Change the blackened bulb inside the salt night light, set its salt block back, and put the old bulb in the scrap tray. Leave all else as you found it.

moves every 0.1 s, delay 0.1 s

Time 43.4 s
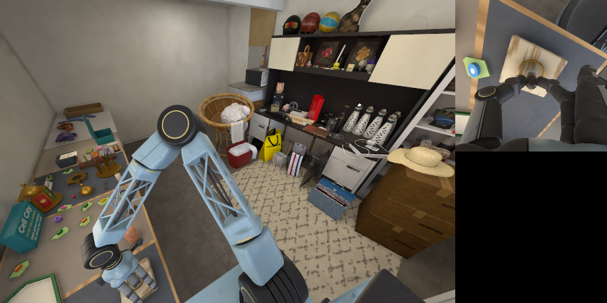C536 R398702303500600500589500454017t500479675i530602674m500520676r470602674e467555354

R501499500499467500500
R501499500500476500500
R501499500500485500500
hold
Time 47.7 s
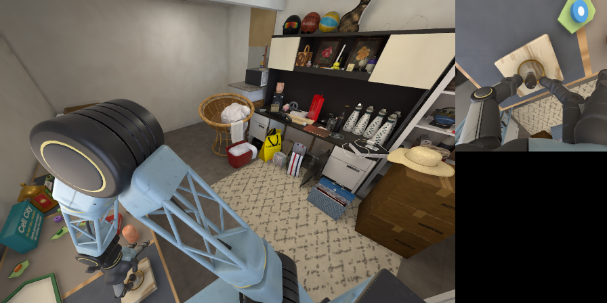C536 R398702304500600500498500600032t500471676i530625657m500527678r470625657e456533297

R500500500500554500500
R500500500501554500500
R500500499501554500500
R501500499501554500500
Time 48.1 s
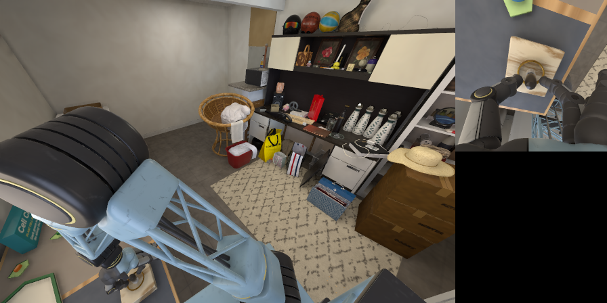C536 R398702303500600500573500569032t500471676i530625657m500527678r470625657e454533286

R500500501500552500500e495503478
R500500501500545500500
R500500500500537500500
R500500499501527499500
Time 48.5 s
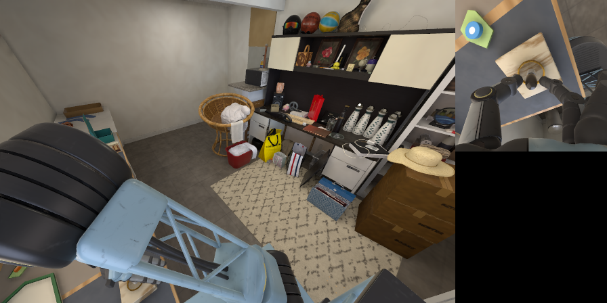C536 R398702303500600500600500502032t500471676i530625657m500527678r470625657e452534276

R500500500501517499500
R500500501500508500500
hold
hold
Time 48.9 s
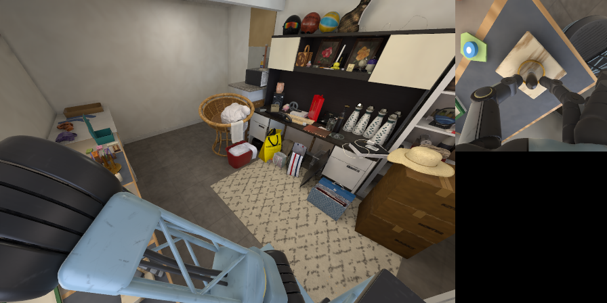C536 R398702304500600500598500479032t500471676i530625657m500527678r470625657e451536272

hold
Rt500503500m500498500
Rt500506500m500495500
Rt500509500m500491500
Rt500511500m500489500
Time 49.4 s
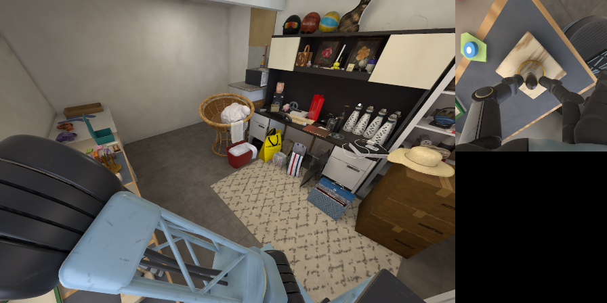C536 R398702304500600500598500479028t500473676i530625657m500525678r470625657e451535272

Rt500506500m500498500
Rt500503498i500499501m500494497r500499501
Rt500508496i500494505m500485494r500494505
Rt500513494i500493506m500477491r500493506
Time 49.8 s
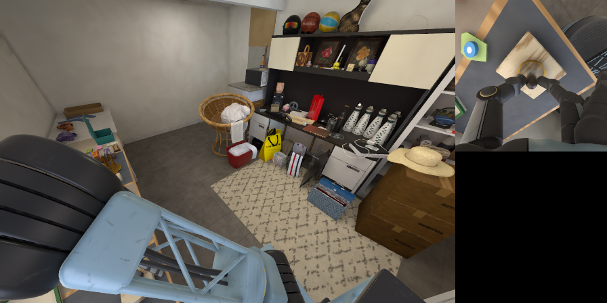C536 R398702304500600500598500480020t500478677i530624657m500522679r470624657e451535272

R501499500500497500500t500514494i500492506m500477491r500492506
R500499500500486500500t500515494i500492506r500492506
R500499500500473500500i500492506r500492506
R501499500500460500500i500492505r500492505
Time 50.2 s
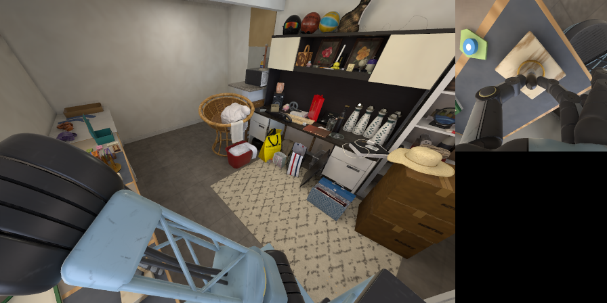C536 R398702304500600500599500488018t500479676i530615664m500520678r470615664e451535273

R501499500500450500500i500492505r500492505e506495527
R501499500499445500500i500492505r500492505
R501499500499445500500i500492505r500492505
R501499500499445500500i500492504r500492504
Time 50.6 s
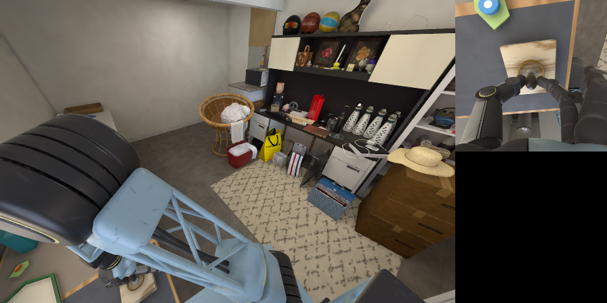C536 R398702303500600500583500556018t500479676i530606671m500520678r470606671e453534283

R501499500499445500500
R501499501499445500500i500495502r500495502
R501499500500445500500
R501499500499445500500
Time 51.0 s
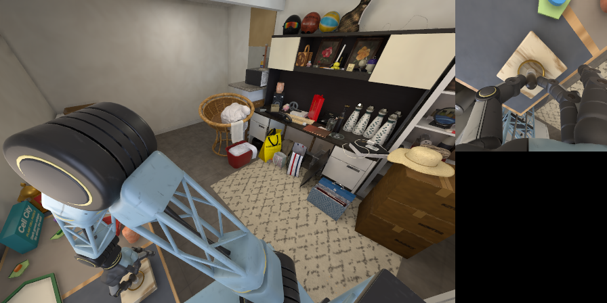C536 R398702303500600500514500599018t500479676i530597675m500520678r470597675e455533294

R501499501499445500500
R501499501499445500500
R501499501499445500500
R501499501499446500500
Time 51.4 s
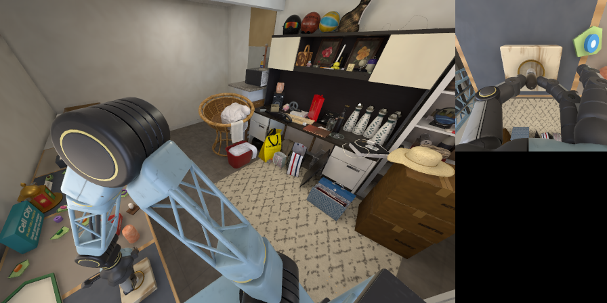C536 R398702303500600500435500576018t500479676i530596676m500520678r470596676e457534304

R501499501499446500500e506505530
R500499501499446500500
R500499501499447500500
R500499501500448500500
